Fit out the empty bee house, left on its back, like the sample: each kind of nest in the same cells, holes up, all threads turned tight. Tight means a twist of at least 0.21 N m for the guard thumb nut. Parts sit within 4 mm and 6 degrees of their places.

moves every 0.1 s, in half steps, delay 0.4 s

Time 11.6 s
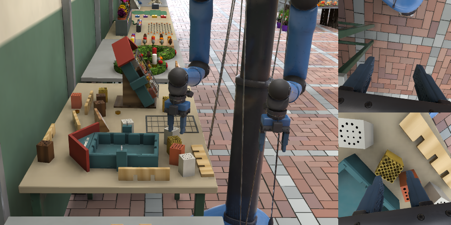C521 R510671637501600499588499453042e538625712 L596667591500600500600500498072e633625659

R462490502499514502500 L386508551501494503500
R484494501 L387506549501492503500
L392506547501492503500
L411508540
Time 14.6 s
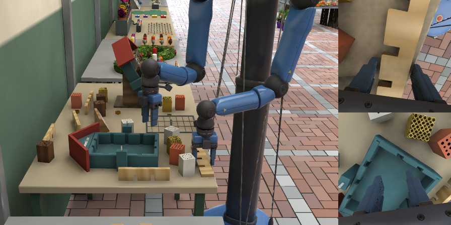C521 R485664639500600499569500427042e532625701 L540697615500600500599500511062e611623647

L500500500500500500460
L500500500500500500490
L500500500500500500490
L500500500500500500490
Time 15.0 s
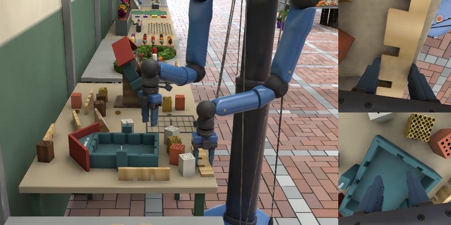C521 R485664639500600499569500427042e532625701 L540697615500600500599500511049e611623647

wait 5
L500488500
L500472500
L500446500
L498422499
L488402497502506505500
R500498500 L474392490502516514500
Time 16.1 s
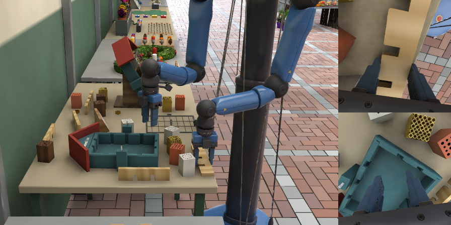C521 R485664639500600500569500427042e532625701 L539694615500600500599500511049e612623647

R501488498 L447402477503532526500
R505474494495500496500 L417418466507546538500
R513460477482498487500 L398432459509556548500
R524450458467498480500 L392442457508560554500
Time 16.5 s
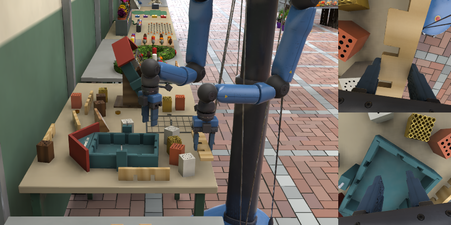C521 R485664639500600499569500427042e532625701 L537674614495600501600505506049e612623647

R538438436450496470500 L392446457507560556500
R549430423436494462500 L398446459506560554500
R546432429438494463500 L412452466507552547500
R538442442449496468500 L430460474507542538500
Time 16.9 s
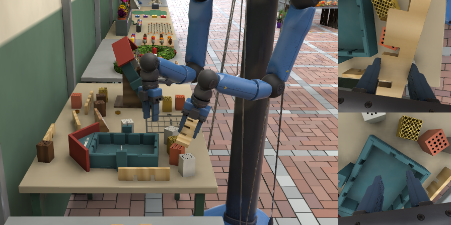C521 R488656634508599486569484429042e531625700 L516658606464592515586539467049e604620638

R526460459464498477500 L453472483503528526500
R515476476477498487500 L474484490502516514500
R507488490487500494500 L488492497501508507500
hold
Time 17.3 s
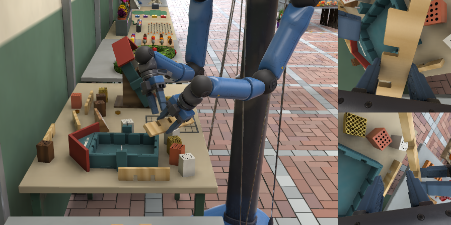C521 R496643620531581450562443447042e531625701 L498648599446576536552564444049e594613628

R502500501
hold
hold
hold
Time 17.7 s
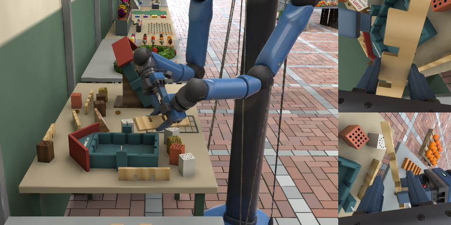C521 R499638615538569439557430457042e532625702 L492645597443570544539570439049e588607621

hold
L502500501
hold
L502500501
hold
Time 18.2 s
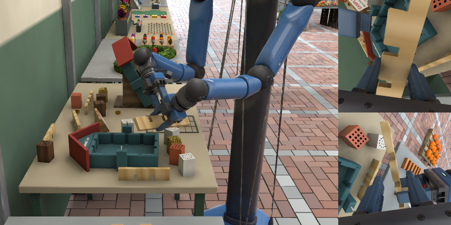C521 R499638615538569439557430457042e532625702 L492645597443570543539570439049e588607621

hold
R504504495
R509512491
R513520486
R517526482502500501500
R519528478
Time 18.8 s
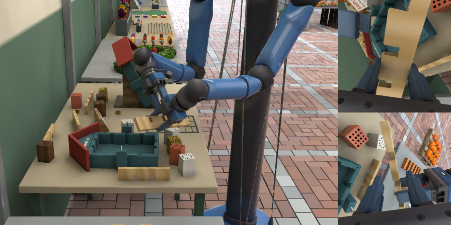C521 R500639615538569439557430457042e532625702 L492646597443570543539569439049e589608621

R516526479
R510520483
R508512488
R504504495
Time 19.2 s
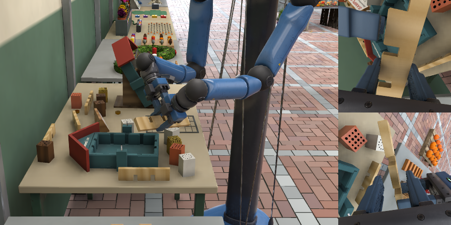C521 R503644611538570440557431456042e533625702 L492645597443570543539569439049e589608621

hold
R500500500500500500460
R500500500500500500460
R500500500500500500460
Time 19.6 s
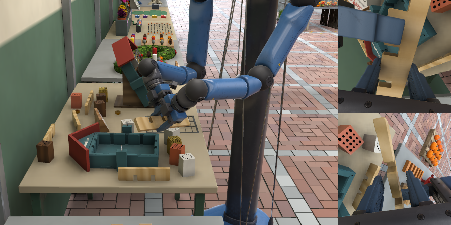C521 R505647608538570440557431456042e533625702 L492646597443570543539569440049e589608621

hold
R502498501500500500473
hold
hold
hold
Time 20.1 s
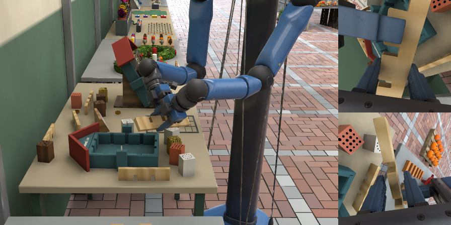C521 R505648608538570440557431456020e533625702 L492645597443570543539569440049e589608621

hold
hold
L500500500500500500523
hold
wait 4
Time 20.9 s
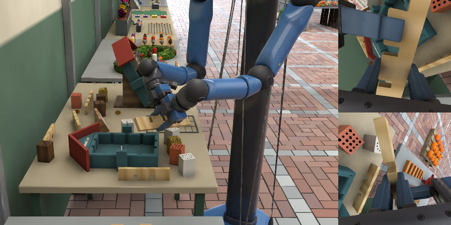C521 R505647608538570440557431456013e533625702 L493645597443570544539570440049e589608621

hold
hold
L503494497
L510486492
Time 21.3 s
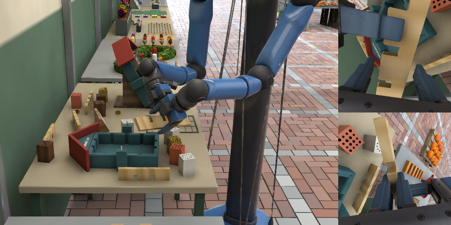C521 R505647608538570440557431456013e533625702 L493645597443570544539570440072e589608621

L520476485
R500500500 L532462478
L532460478
L525470483
L513484491
L504494495
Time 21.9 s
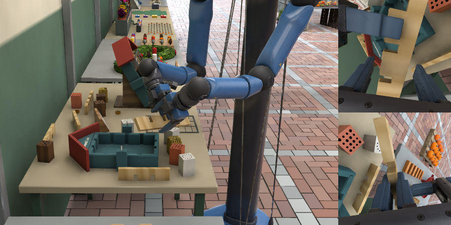C521 R505647608538570440557431456013e533625702 L496641595443570544539570440072e591608620

hold
hold
hold
hold
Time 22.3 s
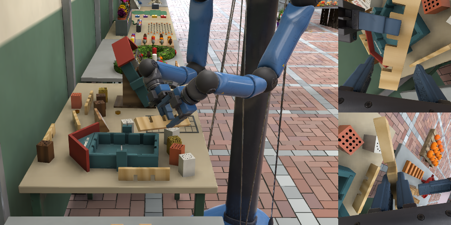C521 R505648608538570440557431456013e533625702 L500636591443570544539570440072e592608619

hold
L501498503
hold
L500498500
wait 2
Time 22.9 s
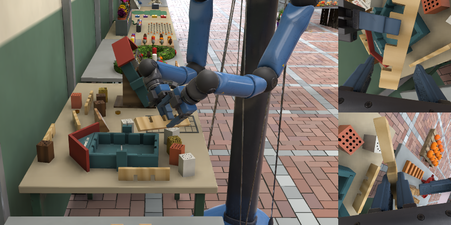C521 R505648608538570440557431456013e533625702 L500636591443570544539570440072e592608619

R499488502 L509500500492498498500
R495480502502502501500 L522500501485498495500
R481482507510510502500 L539500502472498489500
R465488513521520503500 L557500500458496485500
R444502521535532505500 L575498499445494481500
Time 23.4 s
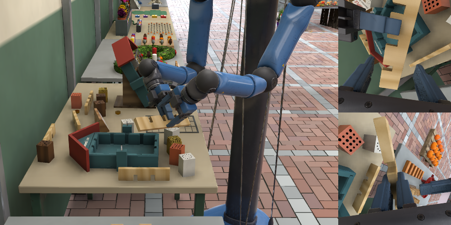C521 R505648608538570440557431456013e533625702 L500636591443570544539570440072e592608619

R423518528547544508500 L584498499438494478500
R407526534557554511500 L579496497442494478500
R400528540563558511500 L565496497451494482500
R405528538561556511500 L546498497466496487500
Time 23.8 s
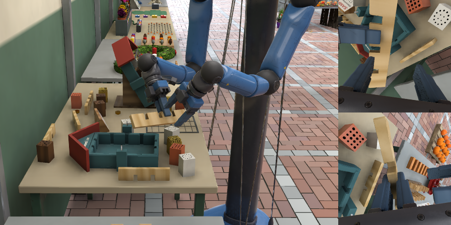C521 R501644609533575443554436446013e531625700 L509636591448581526545552427072e597613625

R419530533552548511500 L528498497480498491500
R444540525538532509500
R468548516522520504500
R487540509510510502500
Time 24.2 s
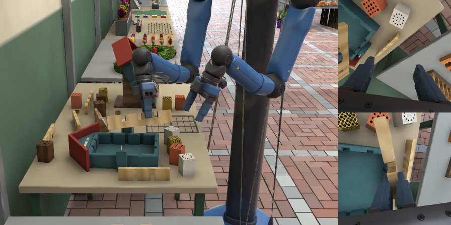C521 R479650618508597476523475406013e520623687 L527635591461591483554507416072e608621640

R496526505
R502514501
L502500501
hold
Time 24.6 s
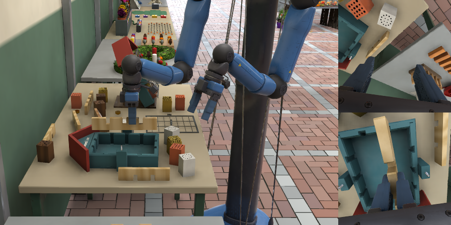C521 R468659622501600500502500400013e517621682 L529635590464591477555501416072e609621641

R500498500
R500500500
R499510502
R501522503
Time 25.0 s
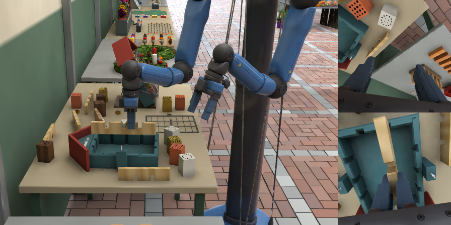C521 R468662623500600500502500400013e517621683 L529635590464591477555501416072e609621641

R501532503
R500540500
R500544500
R500540500
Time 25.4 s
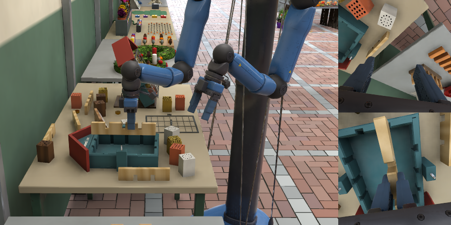C521 R468663623500600500502500400013e517621683 L529635590464591477555501416072e609621641

R500530500
R500522500
R499526502
R499534502
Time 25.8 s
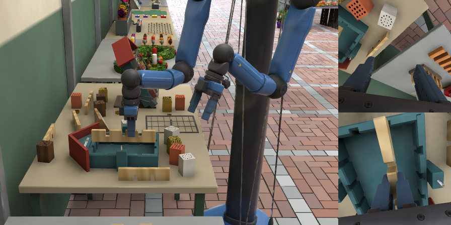C521 R468672623501600500502500400013e518621684 L529635590464591477555501416072e609622641

R502542501
R502544501
R500534500
R500520500
